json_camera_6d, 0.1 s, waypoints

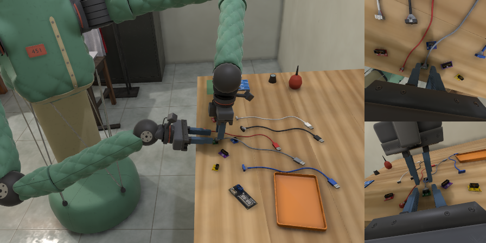R 88 51 1040, 99 7 12, 6 61 -79, 33. L 127 36 1033, -2 79 61, 5 61 -79, 25. Camera 711, -8 -79 -61
{"right": {"position": [0.088, 0.051, 1.040], "rotation": [0.130, -0.791, -0.598, 0.057, 0.608, -0.792], "gripper": 0.033}, "left": {"position": [0.127, 0.036, 1.033], "rotation": [0.998, -0.014, 0.058, 0.055, 0.612, -0.789], "gripper": 0.025}}

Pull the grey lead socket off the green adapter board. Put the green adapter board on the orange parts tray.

{"right": {"position": [0.098, 0.062, 1.050], "rotation": [0.131, -0.791, -0.598, 0.057, 0.608, -0.792], "gripper": 0.033}, "left": {"position": [0.126, 0.049, 1.044], "rotation": [0.998, -0.014, 0.058, 0.054, 0.612, -0.789], "gripper": 0.025}}
